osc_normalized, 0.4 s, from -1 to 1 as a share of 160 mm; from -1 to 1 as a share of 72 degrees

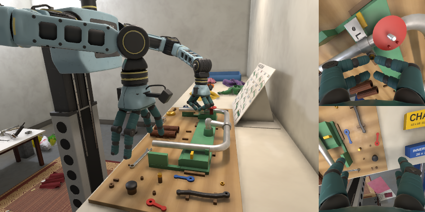R 397 -376 164, -1 0 -100, -26 -96 0, 112, tips 19 -66 131, 19 66 131, -19 66 131, -19 -66 131. L 479 153 72, -4 -8 -100, 86 -51 0, 7, tips 19 12 109, 19 -12 109, -19 -11 109, -19 11 109. Base. Camera 585 -776 364, -31 91 -26, 95 30 -6

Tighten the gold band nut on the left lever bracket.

[0.000, 0.000, 0.000, 0.000, 0.000, 0.000, -1.00, 0.000, 0.000, 0.000, 0.000, 0.000, 0.000, 0.000, 0.000, 0.000, 0.000, 0.000, 0.000, 0.024, -0.007, 0.000, -0.014, 0.007, 0.182, 0.87, 0.000, 0.000, 0.000, 0.000, 0.000, 0.000, 0.000, 0.000, 0.000, 0.000, 0.000, 0.000, 0.000, 0.000, 0.000]
